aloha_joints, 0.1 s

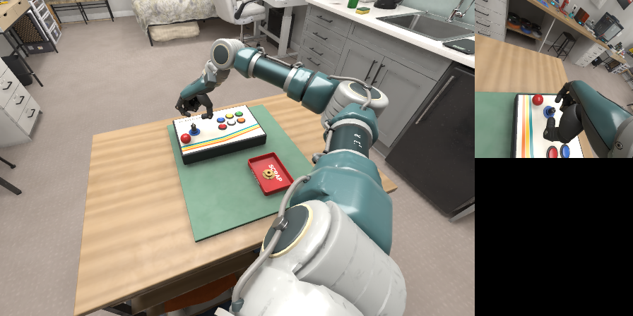R joints 31 83 -23 88 100 -64 -22, 506 -457 144, -3 7 -100, 93 37 -1, 20, tips 17 22 106, 17 71 108, 6 44 74, -9 40 66, -21 39 60. Torso joints 670. Head -56 47. Camera 96 -73 556, 37 -56 -74, -83 -55 0
[0.538, 1.445, -0.409, 1.532, 1.754, -1.126, -0.388, 0.21, 0.017, 0.022, 0.106, 0.017, 0.071, 0.108, 0.006, 0.044, 0.074, -0.009, 0.040, 0.066, -0.021, 0.039, 0.060, 0.670, -0.985, 0.824]

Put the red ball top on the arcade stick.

[0.659, 1.361, -0.454, 1.523, 1.717, -1.218, -0.490, 0.21, 0.017, 0.022, 0.106, 0.017, 0.071, 0.108, 0.006, 0.044, 0.074, -0.010, 0.040, 0.065, -0.021, 0.039, 0.060, 0.670, -0.985, 0.824]
